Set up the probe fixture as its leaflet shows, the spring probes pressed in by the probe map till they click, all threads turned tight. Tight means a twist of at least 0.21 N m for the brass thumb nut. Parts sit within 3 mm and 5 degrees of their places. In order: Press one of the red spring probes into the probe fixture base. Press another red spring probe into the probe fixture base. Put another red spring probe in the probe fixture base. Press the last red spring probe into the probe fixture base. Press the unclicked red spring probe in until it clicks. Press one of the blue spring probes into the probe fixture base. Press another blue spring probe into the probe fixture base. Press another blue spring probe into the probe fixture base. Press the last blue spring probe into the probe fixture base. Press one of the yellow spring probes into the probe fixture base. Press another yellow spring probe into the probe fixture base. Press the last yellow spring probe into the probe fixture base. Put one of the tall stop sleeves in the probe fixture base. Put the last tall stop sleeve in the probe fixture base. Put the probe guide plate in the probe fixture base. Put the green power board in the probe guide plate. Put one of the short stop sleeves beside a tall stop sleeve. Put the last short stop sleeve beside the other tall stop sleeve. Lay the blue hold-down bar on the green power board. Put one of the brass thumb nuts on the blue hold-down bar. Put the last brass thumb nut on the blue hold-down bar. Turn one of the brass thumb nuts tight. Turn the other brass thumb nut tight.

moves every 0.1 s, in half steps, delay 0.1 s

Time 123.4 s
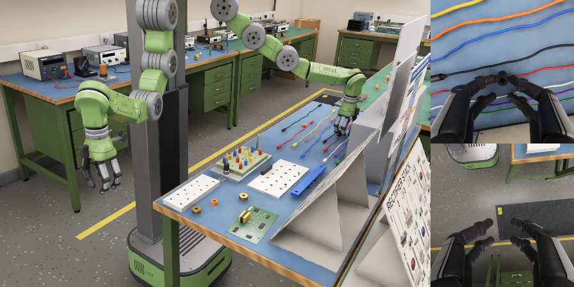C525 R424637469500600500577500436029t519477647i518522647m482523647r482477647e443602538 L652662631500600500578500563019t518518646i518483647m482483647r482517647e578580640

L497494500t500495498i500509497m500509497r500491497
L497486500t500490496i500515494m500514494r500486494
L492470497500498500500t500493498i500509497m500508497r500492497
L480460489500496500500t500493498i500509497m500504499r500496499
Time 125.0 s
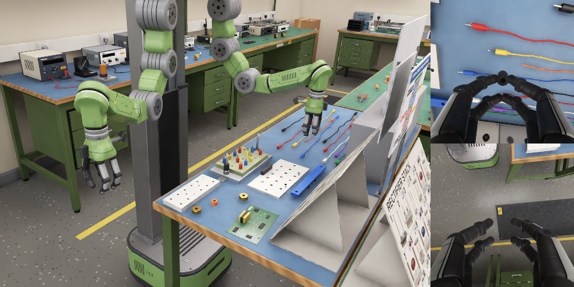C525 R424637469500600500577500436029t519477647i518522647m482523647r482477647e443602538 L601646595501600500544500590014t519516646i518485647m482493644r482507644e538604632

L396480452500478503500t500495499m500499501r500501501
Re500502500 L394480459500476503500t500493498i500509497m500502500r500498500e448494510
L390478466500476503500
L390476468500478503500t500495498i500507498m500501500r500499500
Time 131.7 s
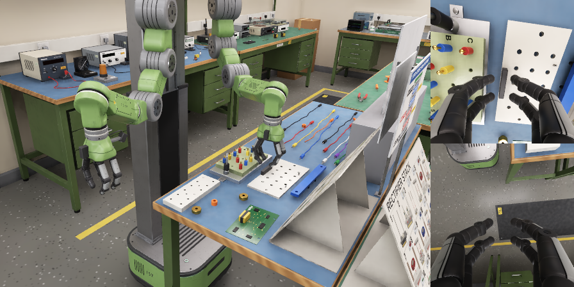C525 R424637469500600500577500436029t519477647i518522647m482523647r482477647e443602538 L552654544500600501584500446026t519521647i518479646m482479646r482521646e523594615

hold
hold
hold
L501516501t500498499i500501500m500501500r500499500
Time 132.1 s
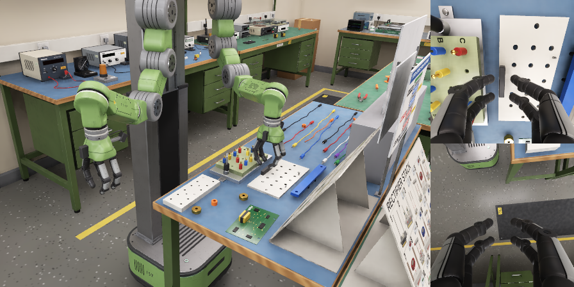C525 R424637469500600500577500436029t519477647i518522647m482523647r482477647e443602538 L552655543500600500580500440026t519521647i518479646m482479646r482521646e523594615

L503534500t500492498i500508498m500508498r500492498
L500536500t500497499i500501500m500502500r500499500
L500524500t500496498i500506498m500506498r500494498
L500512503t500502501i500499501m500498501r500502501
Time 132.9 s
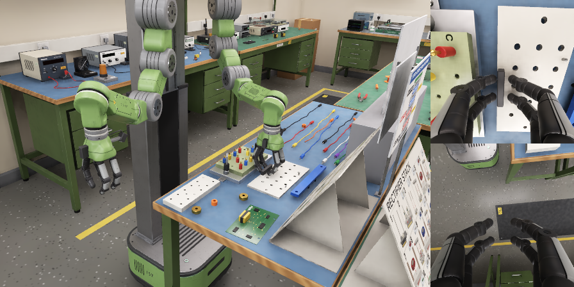C525 R424637469500600500577500436029t519477647i518522647m482523647r482477647e443602538 L552662543500600500581500441019t519518646i518482646m482482646r482518646e523596614

Lt500496500i500504500m500504500r500496500
L497498503t500495500
Lt500496500i500504500m500504500r500496500
Lt500496500i500499500m500499500r500496500
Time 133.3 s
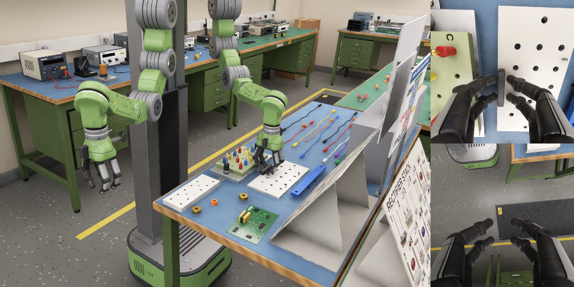C525 R424637469500600500577500436029t519477647i518522647m482523647r482477647e443602538 L552662543500600500581500441012t519514646i518485647m482485646r482515646e523596614

Lt500495500r500496500
Lr500496500
L500500503t500501500r500496500
Lr500496500
Lt500499500r500499500
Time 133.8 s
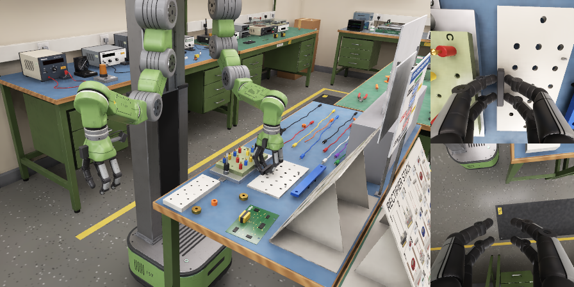C525 R424637469500600500577500436029t519477647i518522647m482523647r482477647e443602538 L552662542500600500580500441011t519511647i518483647m482483647r482510647e523596614

Lt500488495i500515494m500515494r500486493
L499494504t500479489i500528486m500528486r500473484
L500488503t500474484i500537478m500536478r500465476
L499472501t500475485i500535479m500535479r500466477
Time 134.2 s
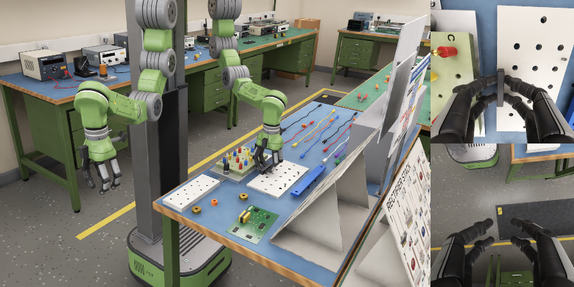C525 R424637469500600500577500436029t519477647i518522647m482523647r482477647e443602538 L552661543500600500581500441006t519508646i518486646m482486645r482508646e523596614

L494458506i500534480m500534481
L477442514497500497500
L459434527496500493500
L445430535494500491500
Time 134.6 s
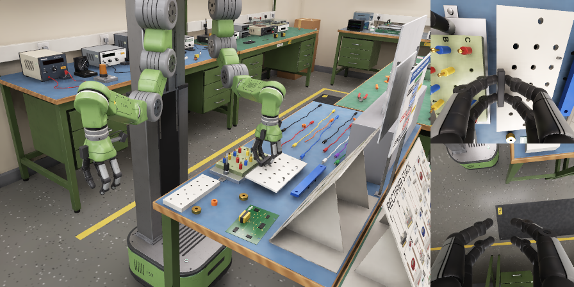C525 R424637469500600500577500436029t519477647i518522647m482523647r482477647e443602538 L549652544501600499581498441005t519508646i518487645m482487645r482508646e522595616

L440428537494498491500
L446434534496498493500
L455444528496498493500
L467460521
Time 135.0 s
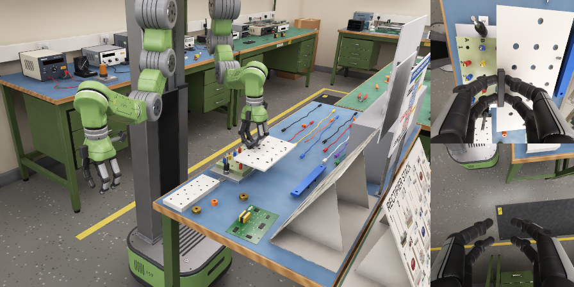C525 R424637469500600500577500436029t519477647i518522647m482523647r482477647e443602538 L538639551507600495581491442005t519508646i518487645m482487645r482508646e515594626

L477474514499500499500
L489486508
hold
hold
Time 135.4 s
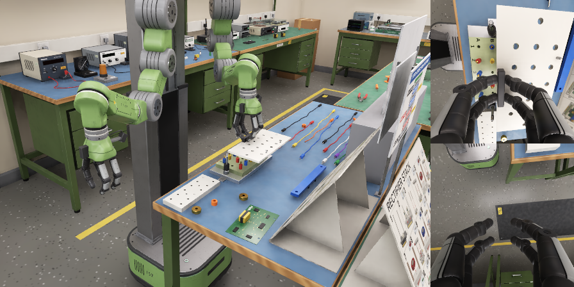C525 R424637469500600500577500436029t519477647i518522647m482523647r482477647e443602538 L534634553508599494581490442005t519508646i518487645m482487645r482508646e513593630

hold
L479500515500500497500
L456502532499500496500
L438504545
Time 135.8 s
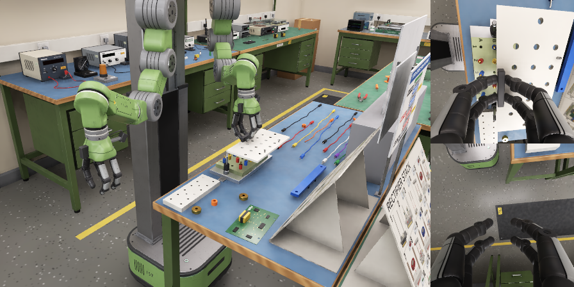C525 R424637469500600500577500436029t519477647i518522647m482523647r482477647e443602538 L532635555509599494581489442005t519508646i518487645m482487645r482508646e513593631

L433504549500502497500
L445506541500502497500
L463506528
L483504514
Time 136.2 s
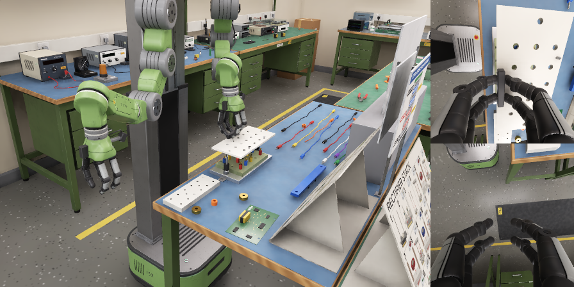C525 R424637469500600500577500436029t519477647i518522647m482523647r482477647e443602538 L519636564511599493580487441005t519508646i518487645m482487645r482508646e510595641

hold
hold
hold
L499500504499500501500
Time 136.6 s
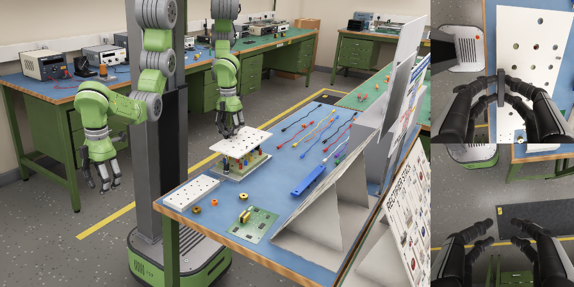C525 R424637469500600500577500436029t519477647i518522647m482523647r482477647e443602538 L518637565511599494580488441005t519508646i518487645m482487645r482508646e510595643

L497502506497500503500
L499504504
L500506503497500500500
L500510503
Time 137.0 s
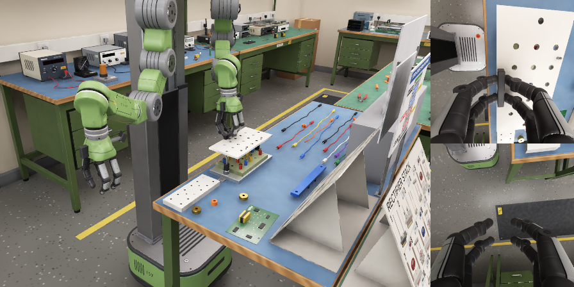C525 R424637469500600500577500436029t519477647i518522647m482523647r482477647e443602538 L518638565509599493580488441005t519508646i518487645m482487645r482508646e510596644

L500514503i500533481m500532482
L500512503
L500510503
L500506503
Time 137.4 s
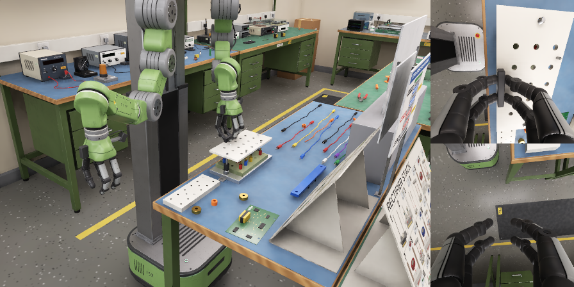C525 R424637469500600500577500436029t519477647i518522647m482523647r482477647e443602538 L518641565509599493580488441005t519508646i518487645m482487645r482508646e510597644

L500504503
hold
hold
hold
L499504501500500497500
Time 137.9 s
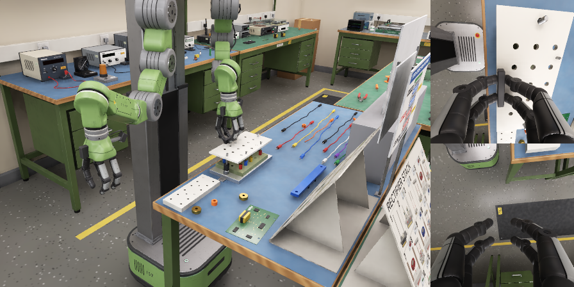C525 R424637469500600500577500436029t519477647i518522647m482523647r482477647e443602538 L518642565509599492580488441005t519508646i518487645m482487645r482508646e510598645

L497510500501500493500
L499516501
L499518501
L499518504
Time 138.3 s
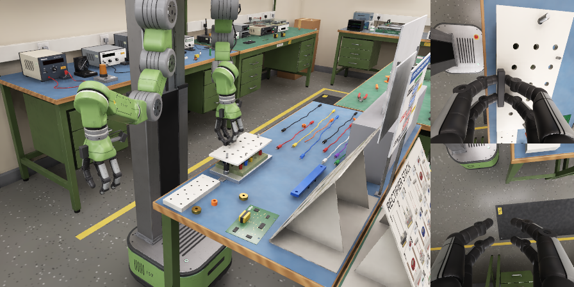C525 R424637469500600500577500436029t519477647i518522647m482523647r482477647e443602538 L518644565512599494580487441005t519508646i518487645m482487645r482508646e510598644

L500514503
L500508503
L500504503
L499502501
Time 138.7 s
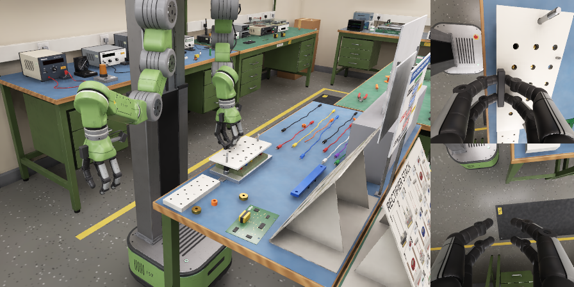C525 R424637469500600500577500436029t519477647i518522647m482523647r482477647e443602538 L518648565512599494580487441005t519508646i518487645m482487645r482508646e510600645

hold
L500500503
hold
hold
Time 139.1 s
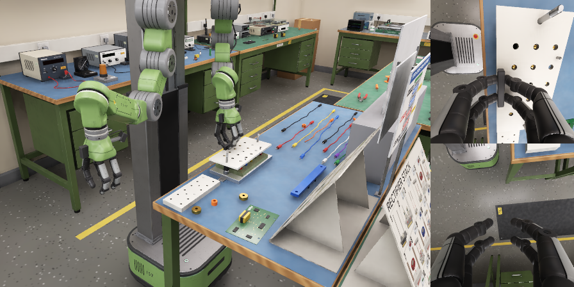C525 R424637469500600500577500436029t519477647i518522647m482523647r482477647e443602538 L518648565512599493580487441005t519508646i518486645m482487645r482508646e510600645

hold
R520502489500488500500t500495500i500506500m500505500r500495500 L500500503500500500500t500486493i500518492m500517493r500481490
R544508476500476500500t500489500i500511500m500511500r500489500 L500500503500498500500t500501500i500501500m500501500r500499500
R572512473500464500500i500511500 Li500499500m500499500r500501500
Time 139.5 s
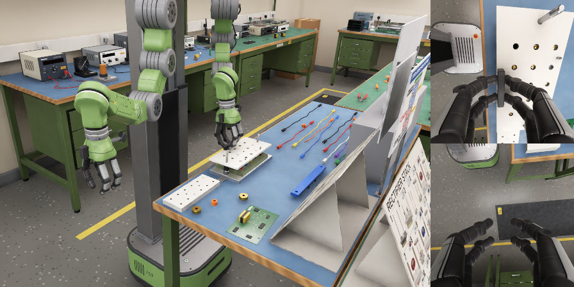C525 R425637468500600500579500438031t519476647i518523647m482523647r482476647e444602538 L518649565511599493580487441005t519508646i518486645m482487645r482508646e510600645

R591516481500456500500 L500496503500502500500t500501500i500499500m500499500r500501500
R603516493499452499500e518506499 L500478503t500501500i500498500m500499500r500501500e500484497
R605516503499450499500 L504456504500500500500t500502500i500498500m500498500r500502500
R605516509499452499500 L525444511500492500500t500511499i500491500m500490500r500511499
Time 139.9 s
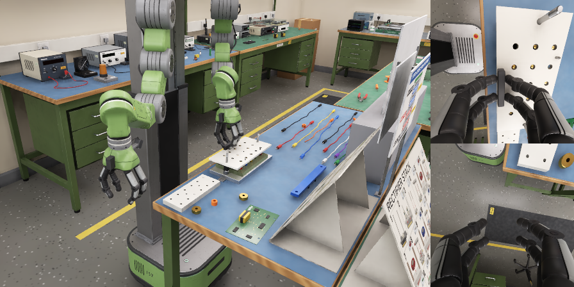C525 R443641464500600501593500464051t519466647i518534647m482533647r482467647e449603536 L518647565511599493580487441011t519511646i518484646m482484645r482511646e510599645

R603516510499452499500 L552448521499484501500t500512500i500491501m500489501r500512500
R603514510499452499500 L579466529499474504500t500509500i500494501m500493501
R605516509499452499500 L600484533499468504500i500499501m500499501
R605516509499454499500 L609494536499466501500m500502500
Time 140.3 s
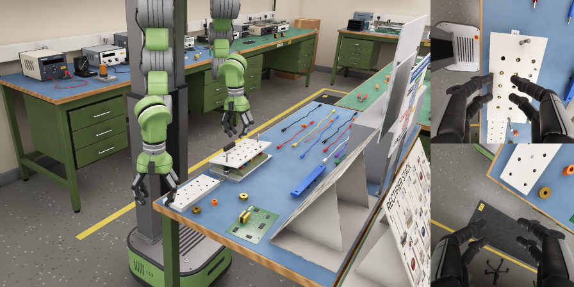C525 R465645465500600500600500499052t519466647i518534647m482534647r482466647e455604538 L528637568510599493586488450030t519522646i518476646m482475646r482521646e510595646

R605516509500454500500 L610496537499468501500m500502500
R603514510500452500500 L609496536499468501500
R605514509500452497500 L610496537499466501500
R603514507500452497500 L609496539499466501500
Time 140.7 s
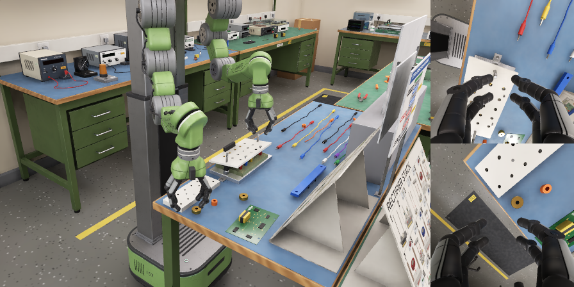C525 R487649466499600500594501533052t519466647i518534647m482534647r482466647e462604537 L551636575509599494595490472030t519523646i518477647m482476646r482523646e511595645

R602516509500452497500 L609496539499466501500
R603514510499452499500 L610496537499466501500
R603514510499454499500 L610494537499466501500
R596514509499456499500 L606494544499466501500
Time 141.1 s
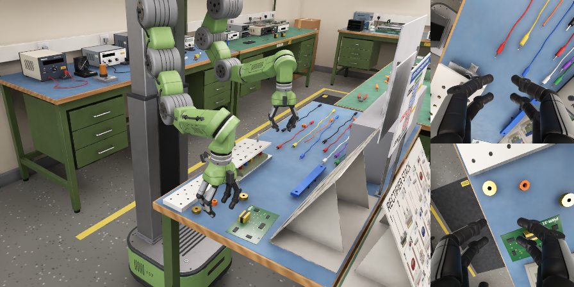C525 R509652468499600501577500564052t519466647i518534647m482534647r482466647e471602533 L574636583508600495600492496030t519523646i518477647m482477646r482523646e517594639

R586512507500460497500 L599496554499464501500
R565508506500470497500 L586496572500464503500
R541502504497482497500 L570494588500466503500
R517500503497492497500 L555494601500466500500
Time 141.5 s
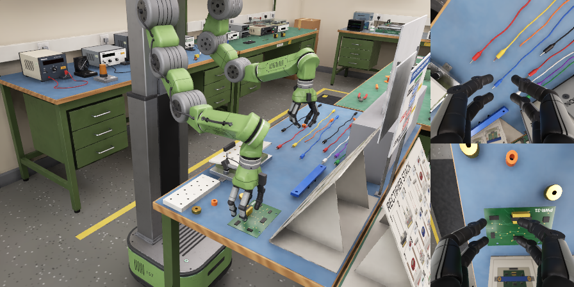C525 R526655469499600501558500582052t519466647i518534647m482534647r482466647e480598530 L592635591506600495598495518030t519523646i518477647m482477646r482523646e527593636

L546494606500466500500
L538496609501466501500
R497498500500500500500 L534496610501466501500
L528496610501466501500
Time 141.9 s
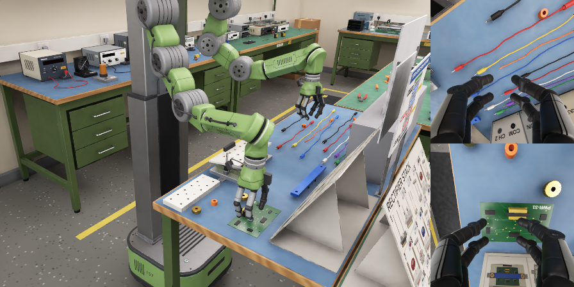C525 R530655469500600500553500585052t519466647i518534647m482534647r482466647e481597530 L605634615505600496590497544030t519523646i518477647m482477646r482523646e531592640

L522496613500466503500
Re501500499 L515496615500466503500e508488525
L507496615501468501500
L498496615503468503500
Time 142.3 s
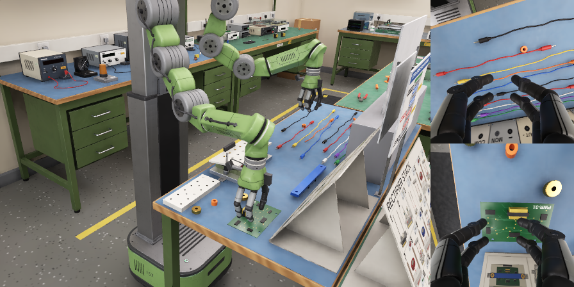C525 R530656469500600500553500585052t519466647i518534647m482534647r482466647e482597529 L610633639504600497576499565030t519523646i518477647m482477646r482523646e533591646

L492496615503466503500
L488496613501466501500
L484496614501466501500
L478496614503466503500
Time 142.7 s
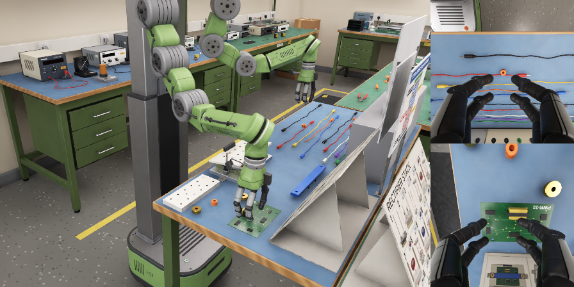C525 R530656469500600500553500585052t519466647i518534647m482534647r482466647e482597529 L609633663503600498558500581030t519523646i518477647m482477646r482523646e534590651

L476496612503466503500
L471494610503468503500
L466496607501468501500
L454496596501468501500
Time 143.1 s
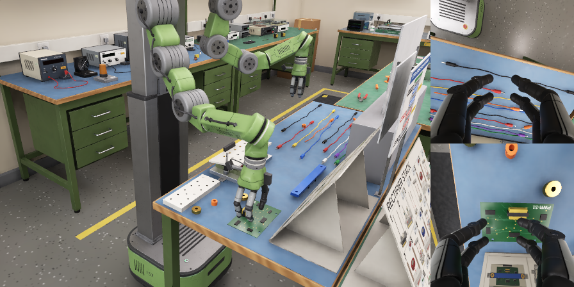C525 R530656469500600500553500585052t519466647i518534647m482534647r482466647e482597529 L604632686501600499537501593030t519523646i518477647m482477646r482523646e535589658

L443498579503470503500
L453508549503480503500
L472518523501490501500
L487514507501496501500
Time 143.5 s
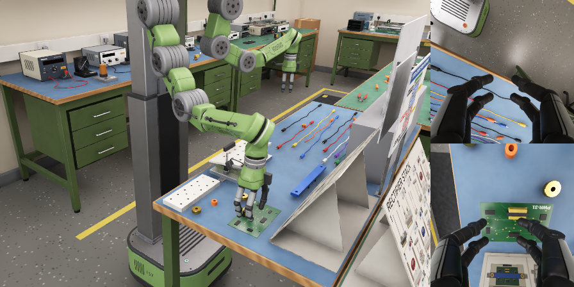C525 R530655469500600500553500585052t519466647i518534647m482534647r482466647e482597529 L595632703500600499518501598030t519523646i518477647m482477646r482523646e532589662

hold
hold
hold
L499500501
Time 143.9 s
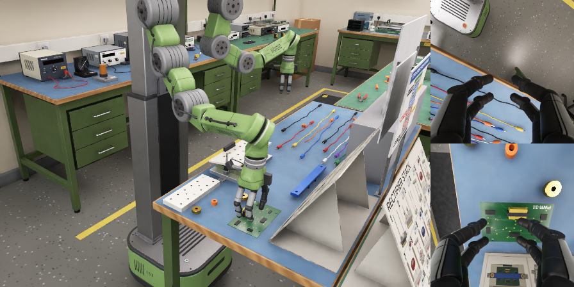C525 R530656469500600500553500585052t519466647i518534647m482534647r482466647e482597529 L593634704500600500516500599030t519523646i518477647m482477646r482523646e531590662

hold
R501502513500502500500e500518506 Le501510501
R507508530500506500500
R511512540500508500500
R511508534500506500500
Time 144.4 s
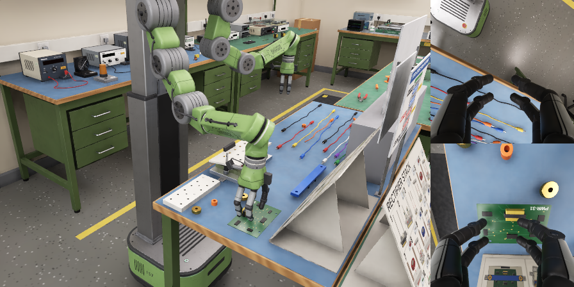C525 R530657472500600500555500584052t519466647i518534647m482534647r482466647e481600531 L593635704500600500516500599030t519523646i518477647m482477646r482523646e532591662

R504512524501504499500 L497500500
R501514510
R499518501
R499522499
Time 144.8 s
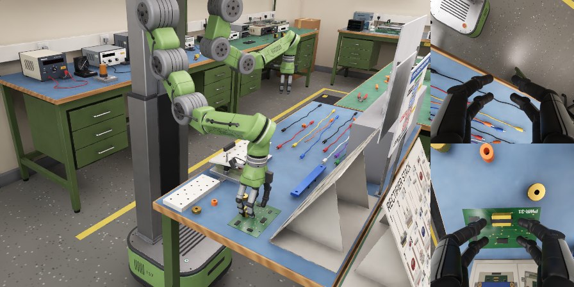C525 R532659477500600500557500582052t519466647i518534647m482534647r482466647e481602534 L594635704500600500516500599030t519523646i518477647m482477646r482523646e532591662

R497518500
hold
R497500500
hold
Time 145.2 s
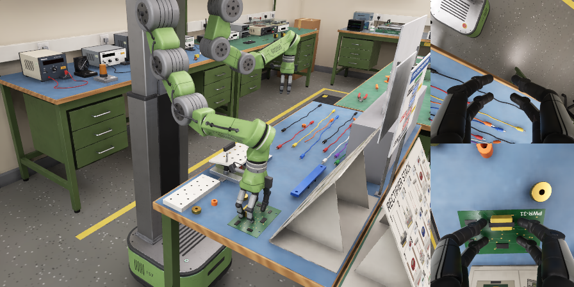C525 R532663477500600500557500582052t519466647i518534647m482534647r482466647e481602534 L594634704500600500516500599030t519523646i518477647m482477646r482523646e532591662

hold
Rt500506500i500494500m500494500r500506500
R499498499500498500500t500512500i500489500m500489500r500511500
Rt500505499i500494499m500494499r500506499
R497498500500502500500t500513496i500481495m500481495r500518495
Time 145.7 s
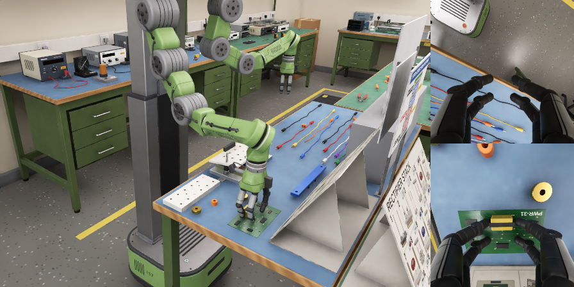C525 R532663477500600500557500582039t519473647i518528647m482527647r482473647e481602534 L594634704500600500516500599030t519523646i518477647m482477646r482523646e532591662

Rt500521491i500468487m500471488r500529488
Rt500527489i500462483m500466484r500534484
Rm500478489r500523489
Rt500528489i500461482m500485493r500515493
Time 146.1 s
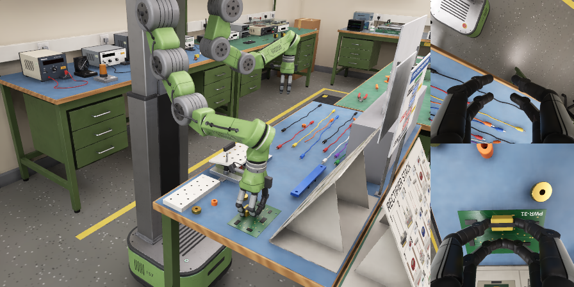C525 R532663477500600500558500582035t519475646i518526646m482505639r482495639e481602534 L594634704500600500516500599030t519523646i518477647m482477646r482523646e532591662

Rt500527490i500463484m500487495r500513495
Rt500525491i500465485m500488495r500511495
R499494501t500523492i500467487m500490496r500510496
R499486501t500521493i500470489m500493497r500507497
R499470501t500519494i500472490m500495498r500505498
R499454507t499517495i500475492m500497499r500503499
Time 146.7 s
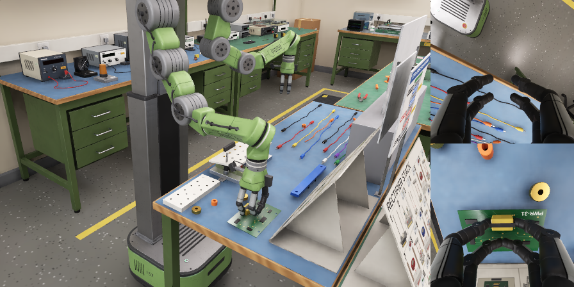C525 R532661477500600500557500582036t519475646i518527646m482506641r482494641e481602534 L594634704500600500516500599030t519523646i518477647m482477646r482523646e532591662

R496446535t499516496i500477493m500499500r500501500
R493446566499500499500t500515496i500479494m500501500r500499500
R491454590497500497500t500514496i500480495m500502501r500498501
R493462603t500512496i500483495m500504501r500496501
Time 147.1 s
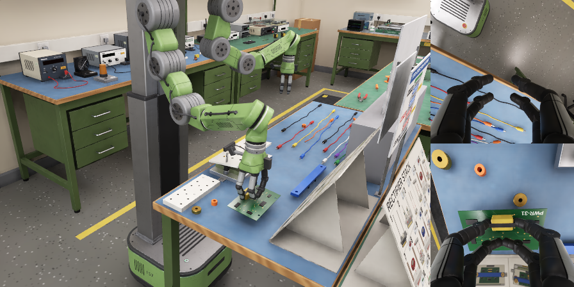C525 R532650486502600498558500582036t518475647i518527647m482507641r482493641e479604539 L594634704500600500516500599030t519523646i518477647m482477646r482523646e532591662

R493468606500500497500t500510497i500484496m500505502r500495502
R493470606500500497500t500509497i500486496m500505502r500495502
R491472605500500497500
R493472606500500497500t500511497i500484496m500501500r500500499
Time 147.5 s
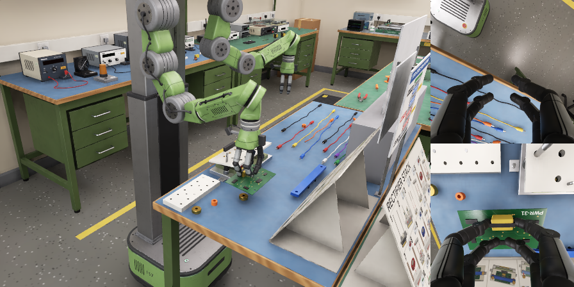C525 R530643508504600496558501582037t518474647i518527647m482512643r482488643e471608552 L594635704500600500516500599030t519523646i518477647m482477646r482523646e532591662

R491470605500502497500t500513496i500481494m500497498r500503498
R491470605500500497500t500514496i500479494m500495498r500505498
R491470605500500497500t500515495i500478493m500494497r500505498
R493470606500500497500t500516495r500505499
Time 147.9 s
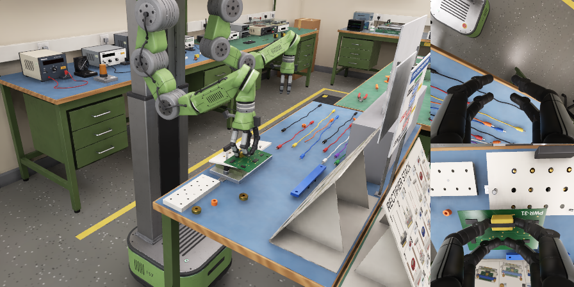C525 R529637529507600495558501581037t518474647i518527647m482509642r482490642e463608561 L594635704500600500516500599030t519523646i518477647m482477646r482523646e532591662

R493470606500500497500t500515495m500498499r500502499
R490476603500500497500t500514496i500480494m500501501r500499501
R490504589500500497500t500513496i500481494m500502501r500498501
R493532569500500497500i500482494m500503501r500497501
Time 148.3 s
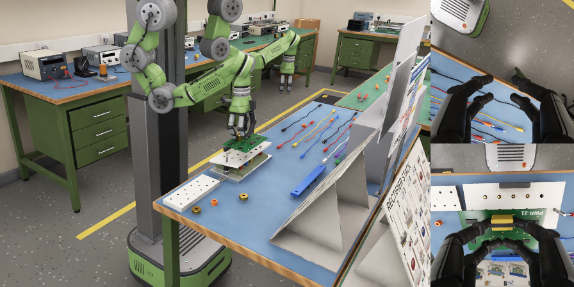C525 R528631551509599493558501581037t518474647i518527647m482508641r482492641e456604566 L594635704500600500516500599030t519523646i518477647m482477646r482523646e532591662

R496542541t500512497i500483495
R499536516m500502501r500498501
R497520503i499482495m500500501
R497506500t500513496i499481495m500499500r500501500
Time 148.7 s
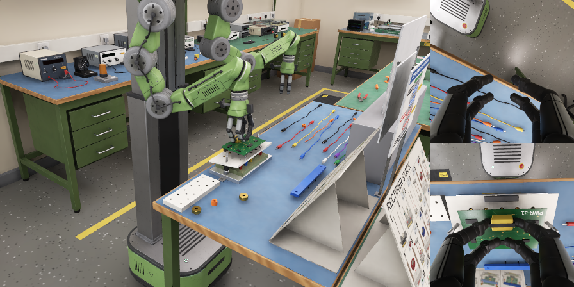C525 R528639558510599493558500581037t518474647i518527647m482510642r482490642e452609567 L594635704500600500516500599030t519523646i518477647m482477646r482523646e532591662

hold
Rt500512496i499483495m500501500r500500499
R497500500t500511497i499484496m500502501r500498501
R493508501497502497500i499485496m500503501r500497501
